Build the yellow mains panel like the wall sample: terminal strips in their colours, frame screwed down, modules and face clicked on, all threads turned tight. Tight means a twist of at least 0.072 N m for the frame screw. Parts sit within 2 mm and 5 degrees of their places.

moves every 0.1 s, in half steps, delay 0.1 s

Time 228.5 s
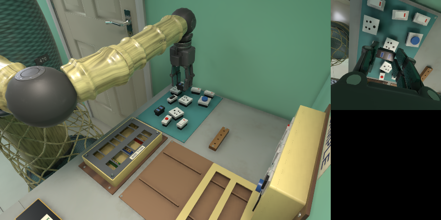C540 R514609424501600500580500440043e441555328

R425500425e443504417
R423502422e440504420
R425498423e432500418
R425502423e429504422
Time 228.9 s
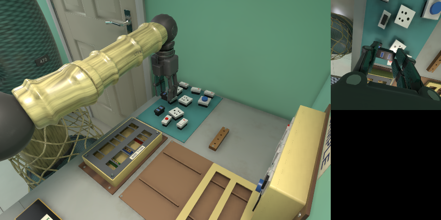C540 R496609406501600500580499440043e429555309

R425500423e428498428
R423506422e422506428
R425498423e419498431
R425500425e417500437
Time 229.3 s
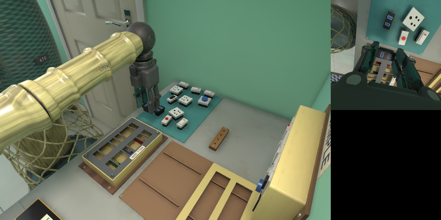C540 R479609389501600500580500440043e412556292

R425502425e411506438
R427500423e406498440
R433510431e410502448
R444518444e424508460
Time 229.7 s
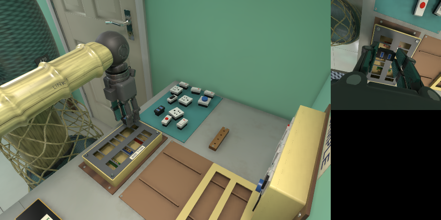C540 R463609373501600500580500440043e392556279

R465530466e456514480
R489532487e485512494
R501522498e498506499
Re500506500
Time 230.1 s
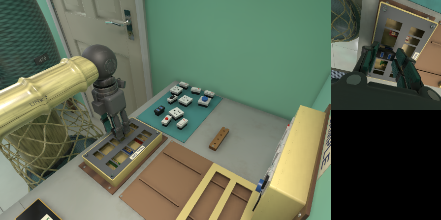C540 R457615367500600500580500440043e382557273

hold
hold
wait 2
R499500502
R501498502
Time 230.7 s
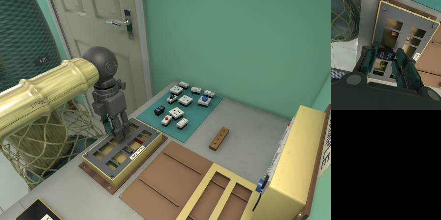C540 R457615366500600500580500440043e382558273

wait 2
R499500502
hold
R499504502
R500510500
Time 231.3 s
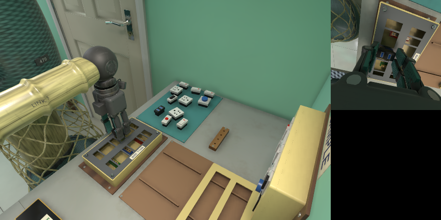C540 R458615367500600500580500440043e382558273

R500516500
R500520500
R499524502e498516499
R499524502e498518499
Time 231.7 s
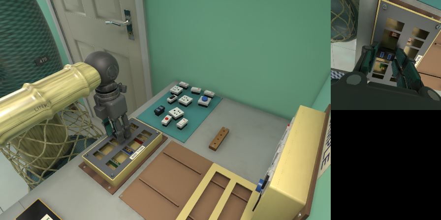C540 R458619367500600500580500440043e382559273

R500524500e498512499
R500526500e498512499
R500530500
hold
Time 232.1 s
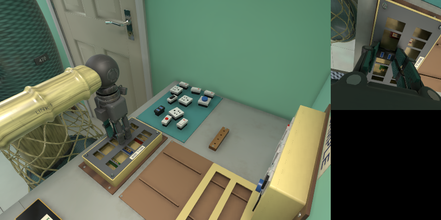C540 R458621367500600500580500440043e382561273

hold
R500522500
R500514500
R500504500
R499498502
R499496502
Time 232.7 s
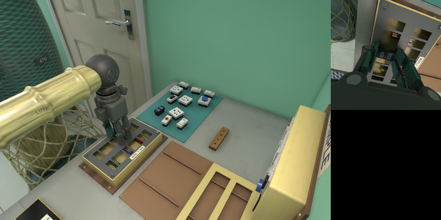C540 R458621367500600500580500440043e382561273

hold
hold
R499496502500500500510
R499496502500500500507
hold
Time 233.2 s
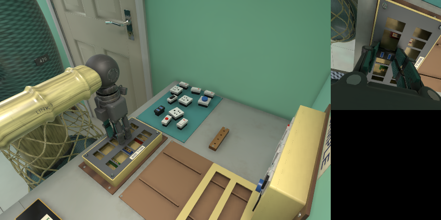C540 R458621367500600500580500440043e382560273

R500498500
R500490500
R500476500e500496500
R513468514500498500500e522492512
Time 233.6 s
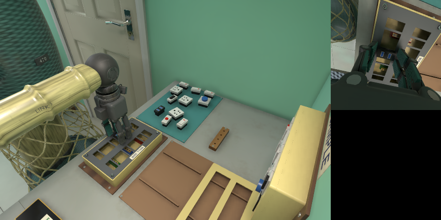C540 R458619367500600500580500440050e382559273

R536472538500496500500e550490523
R559482561500494500500e582492544
R574492573500494500500e595496556
R579496578500494500500e597498562
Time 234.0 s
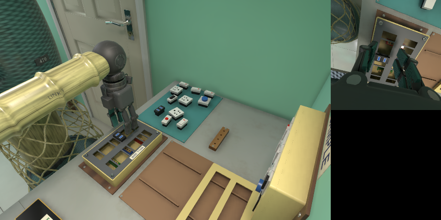C540 R462614372500600500581500442050e392558278

R578500580500492500500e593502565
R578502580498492499500e588502568
R579500578499492498500e583502571
R580500581501494498500e578500574
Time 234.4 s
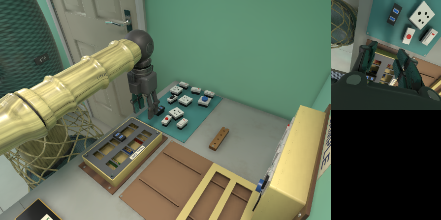C540 R481613391499600500585501447050e412558293

R579502578501494498500e573504577
R579498578501492498500e570496580
R578502580501492498500e569500586
R581498579501494498500e562498586
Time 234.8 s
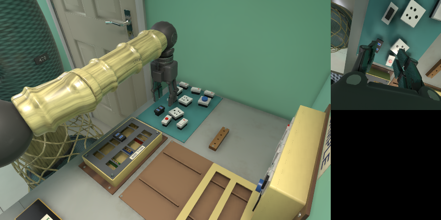C540 R496614405499600500587501451050e429558310

R579500578501494498500e556498587
R578500580501492496500e554500593
R578504580501492498500e550502596
R574508573501494498500e546500595
